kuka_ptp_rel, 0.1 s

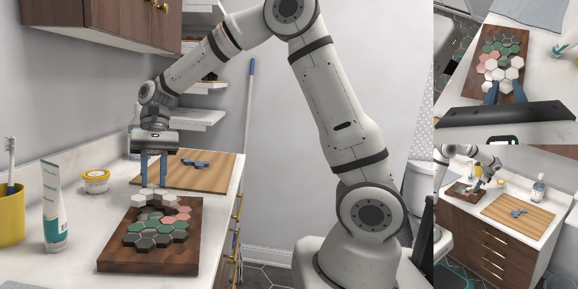R joints 16 23 103 28 77 37, 514 -26 973, -18 52 -83, 92 40 5, 29. Torso joints 421. Camera 306 523 1213, 12 -96 -24, -99 -14 6

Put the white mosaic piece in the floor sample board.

PTP_REL {A1 -1.05, A2 1.12, A3 -1.38, A4 -1.21, A5 1.76, A6 -1.13}
GRIP(19.4)
